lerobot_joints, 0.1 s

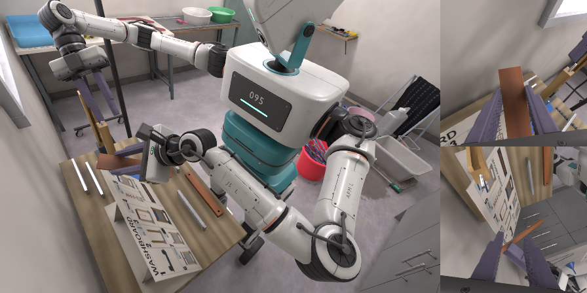R joints 91 67 -70 87 128 -93 -29, 457 -270 438, -1 65 -76, -84 40 35, 34. L joints 80 21 -77 107 58 -53 61, 499 -137 379, 42 -70 -58, -59 -69 41, 39. Torso joints 393. Base. Camera 596 261 832, -55 -44 -71, -71 69 13
{"right_j1.pos": 91.2, "right_j2.pos": 66.9, "right_j3.pos": -70.4, "right_j4.pos": 87.5, "right_j5.pos": 127.5, "right_j6.pos": -93.2, "right_j7.pos": -28.9, "right_grip.pos": 27, "left_j1.pos": 80.2, "left_j2.pos": 20.9, "left_j3.pos": -76.9, "left_j4.pos": 106.9, "left_j5.pos": 58.3, "left_j6.pos": -53.1, "left_j7.pos": 61.3, "left_grip.pos": 30, "t1.pos": 393.4, "forward.pos": 0.0, "left.pos": 0.0, "turn_left.pos": 0.0}

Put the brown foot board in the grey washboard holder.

{"right_j1.pos": 90.2, "right_j2.pos": 64.8, "right_j3.pos": -72.5, "right_j4.pos": 91.3, "right_j5.pos": 128.3, "right_j6.pos": -84.6, "right_j7.pos": -11.3, "right_grip.pos": 27, "left_j1.pos": 79.5, "left_j2.pos": 22.0, "left_j3.pos": -73.1, "left_j4.pos": 106.2, "left_j5.pos": 53.3, "left_j6.pos": -54.0, "left_j7.pos": 71.4, "left_grip.pos": 0, "t1.pos": 392.5, "forward.pos": -0.1, "left.pos": 0.0, "turn_left.pos": 0.0}
